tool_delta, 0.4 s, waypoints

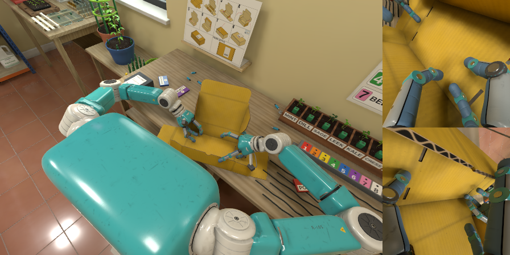R 181 672 427, -57 72 40, -59 -70 40, 109, tips 0 -70 121, 89 0 115, 0 53 123, -93 0 110. L 51 701 508, 64 67 -37, -50 -1 -87, 70, tips 0 43 123, 15 0 123, 0 -41 124, -15 0 123. Base. Camera 733, 2 79 61, 100 -3 0

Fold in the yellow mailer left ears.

R500492505499501501517t500483492i495500503m500500500r501500501 L465499459500499500505t500500500i501500500m500496498r499500500 B500500501
